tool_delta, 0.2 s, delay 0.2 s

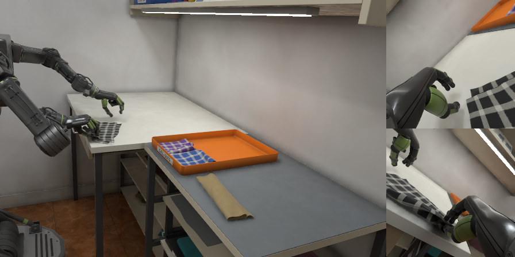R -394 493 1358, 56 79 25, 72 -62 32, 8, tips 16 35 123, 24 57 126, 7 58 125, -10 41 61, -22 40 55. L -362 465 1630, 34 93 15, -89 37 -26, 34, tips 15 -22 124, 23 -71 126, 6 -72 125, -10 -40 66, -22 -39 60. Base. Camera 1318, 2 30 95, 100 -7 0

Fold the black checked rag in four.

R500503492500500500527t499486501i500515499m500514501r500499505l501500504 L500500500500500500501t500500500i500500500m500500500r500500499l500501500 B500500500
